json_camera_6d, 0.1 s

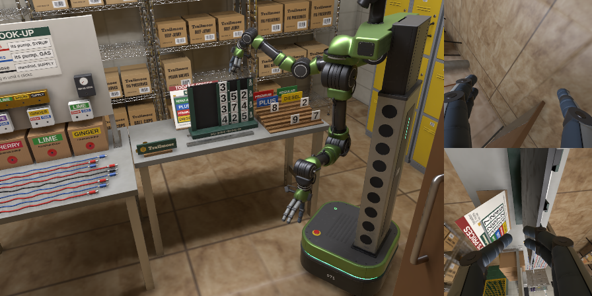R 56 -460 2163, -35 89 31, 31 42 -85, 18, tips 0 -18 146, 12 17 147, -12 17 147. L 311 312 1581, -33 94 2, 55 18 82, 126, tips 0 75 145, 12 -74 147, -12 -74 147. Base. Camera 1760, -6 -87 -49
{"right": {"position": [0.056, -0.460, 2.163], "rotation": [0.886, 0.200, 0.417, 0.307, 0.419, -0.854], "gripper": 0.018, "thumb": [0.000, -0.018, 0.146], "index": [0.012, 0.017, 0.147], "middle": [-0.012, 0.017, 0.147]}, "left": {"position": [0.311, 0.312, 1.581], "rotation": [-0.767, -0.281, 0.577, 0.549, 0.179, 0.817], "gripper": 0.126, "thumb": [0.000, 0.075, 0.145], "index": [0.012, -0.074, 0.147], "middle": [-0.012, -0.074, 0.147]}, "base": [0.000, 0.000, 0.000]}

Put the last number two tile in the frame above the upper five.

{"right": {"position": [0.121, -0.465, 2.215], "rotation": [0.877, 0.206, 0.433, 0.322, 0.418, -0.850], "gripper": 0.018, "thumb": [0.000, -0.018, 0.146], "index": [0.012, 0.017, 0.147], "middle": [-0.012, 0.017, 0.146]}, "left": {"position": [0.311, 0.312, 1.581], "rotation": [-0.767, -0.281, 0.577, 0.549, 0.179, 0.817], "gripper": 0.126, "thumb": [0.000, 0.075, 0.145], "index": [0.012, -0.074, 0.147], "middle": [-0.012, -0.074, 0.147]}, "base": [0.000, 0.000, 0.000]}
